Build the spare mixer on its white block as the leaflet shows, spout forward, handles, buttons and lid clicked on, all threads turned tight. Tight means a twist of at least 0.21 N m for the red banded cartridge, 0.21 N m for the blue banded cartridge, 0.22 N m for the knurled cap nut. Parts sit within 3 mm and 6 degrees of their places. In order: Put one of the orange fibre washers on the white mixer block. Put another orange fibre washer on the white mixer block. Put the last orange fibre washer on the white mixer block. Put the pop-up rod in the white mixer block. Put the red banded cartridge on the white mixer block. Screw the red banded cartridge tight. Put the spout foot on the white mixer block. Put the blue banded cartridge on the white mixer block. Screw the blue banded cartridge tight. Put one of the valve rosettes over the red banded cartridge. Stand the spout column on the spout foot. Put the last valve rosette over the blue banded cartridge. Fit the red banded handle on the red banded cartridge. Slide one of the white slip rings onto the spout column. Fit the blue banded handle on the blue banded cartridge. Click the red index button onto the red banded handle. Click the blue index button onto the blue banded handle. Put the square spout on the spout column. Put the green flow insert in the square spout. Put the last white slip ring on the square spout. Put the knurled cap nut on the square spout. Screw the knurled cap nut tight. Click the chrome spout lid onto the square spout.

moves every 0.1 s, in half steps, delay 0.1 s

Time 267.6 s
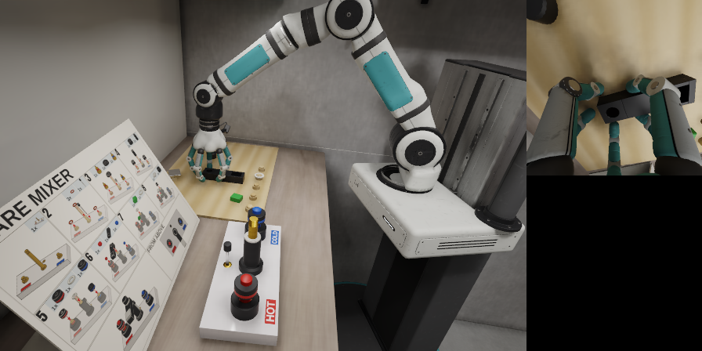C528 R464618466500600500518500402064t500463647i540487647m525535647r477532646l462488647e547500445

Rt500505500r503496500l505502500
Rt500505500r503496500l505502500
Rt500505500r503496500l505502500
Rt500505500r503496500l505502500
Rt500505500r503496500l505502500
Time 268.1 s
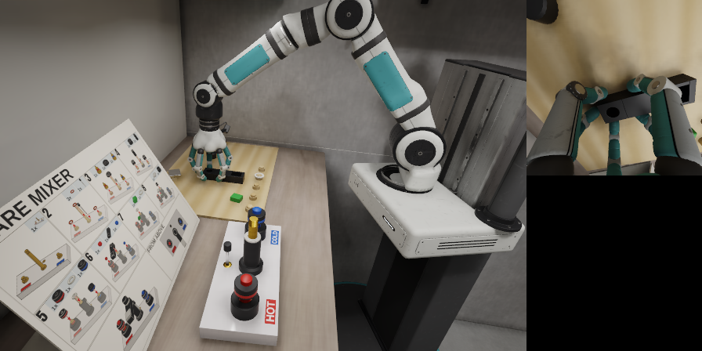C528 R464618466500600500518500402054t500471647i541486647m525535647r481526647l470490647e547500445

Rt500505500r503496500l505501500
Rt500506500r503496500l505501500
Rt500500499r503496500l505501500
Rt500504497i494502498m496494498r503495497l505502497
Rt500510494i486505495m491487495r507488493l512504493
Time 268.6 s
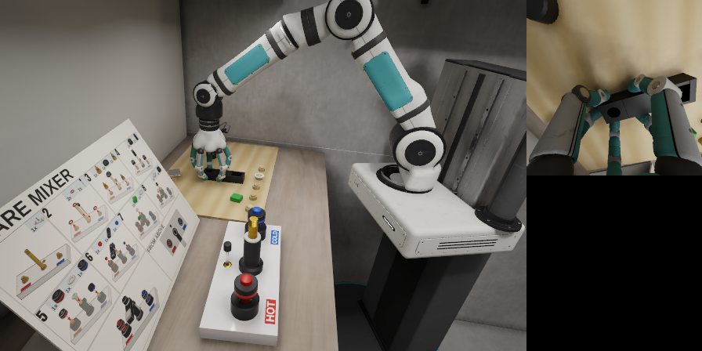C528 R464618466500600500518500402047t500475647i541487647m525535647r485522647l476492647e547500445

R502496501t500516492i479507492m487482492r511483489l518506489
R502484501t500516493i482507494m490483494r510482489l518506490
R503470495t500515493i488508496m496486496r509481489l517505491
R512454475i493511498m499487497r507478489l516503492
R522444448501498498500i494512497r505478489
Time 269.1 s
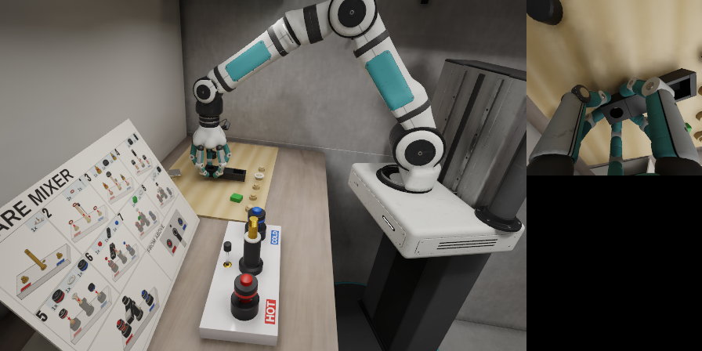C528 R464614465500600500518500402039t500478646i530485644m517530645r489523646l479495644e549499444

R530442421m499486496r504478489
R537450399500498500500i494513496r503477489
R541456392500496500500
R541456392i494514496m501485495r502476489
R540456394498496499500
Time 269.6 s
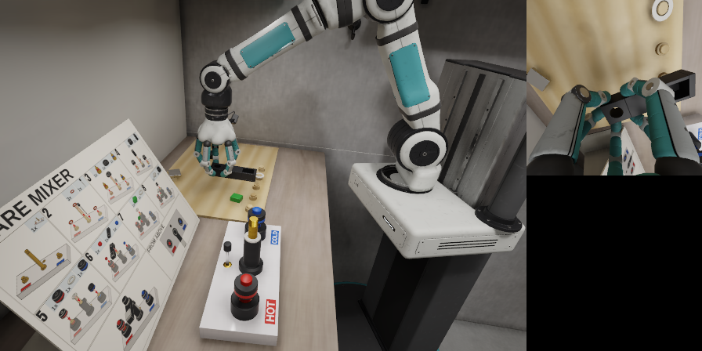C528 R473600441499600501521501402039t500478646i531486644m517530645r488522646l480494645e562490435

R540456394t499514493i495515496r501475489l515503492
R541458392498496499500
R541458392t499514493i495516496m503485496
R541458392498496499500
R540456394
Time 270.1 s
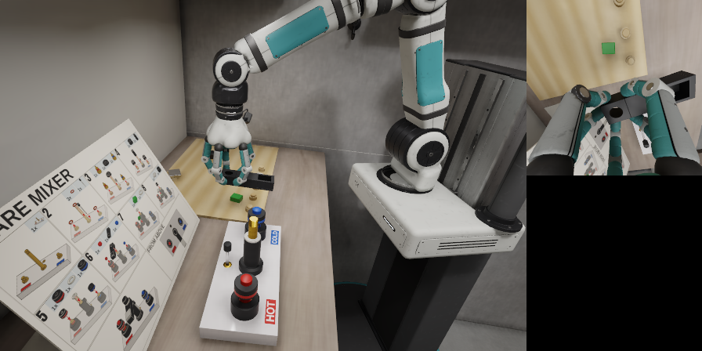C528 R484589411499600501523501403039t500478646i531486645m516530645r487521646l480494645e575484427

R540456394499496497500t499514493i495517496m504483496
R540456394
R541462392498498499500t499514493m505483496
R538468393t499514492
R533478406t499515492m506482495
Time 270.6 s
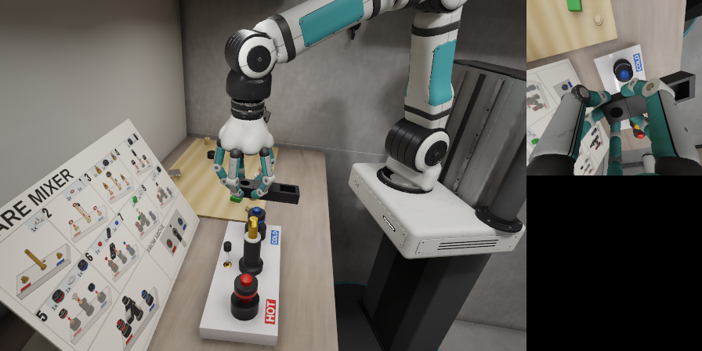C528 R495579382499600501526501403039t500478646i531486645m517530645r487522646l480494645e582483423

R525488425t498515492
R519498449t498515492
R513502468t498515492
R506504485t498515492m506481495
R503504495t498515492
